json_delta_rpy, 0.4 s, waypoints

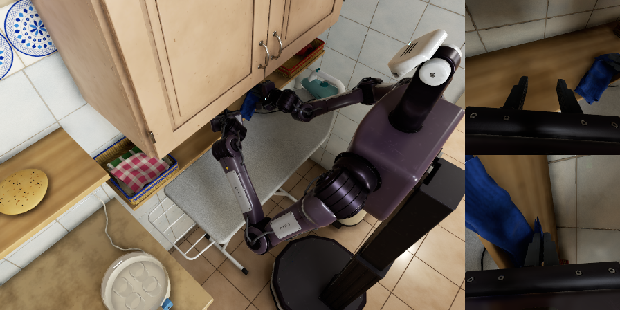R 637 -127 1180, 90 -16 -40, 39 -10 92, 3. L 618 95 1229, 75 -43 -50, -50 -87 0, 44. Base. Camera -4 674 2140, 41 -42 -81, -73 -68 -2

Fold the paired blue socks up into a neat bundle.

{"right": {"position": {"x": -6.3, "y": 0.8, "z": -10.1}, "rotation": {"roll": 0.9, "pitch": 12.1, "yaw": 1.5}, "grip": 0.00}, "left": {"position": {"x": -0.4, "y": -0.9, "z": 0.4}}, "base": {"forward": 0.0, "left": 0.3, "turn_left": 0.0}}
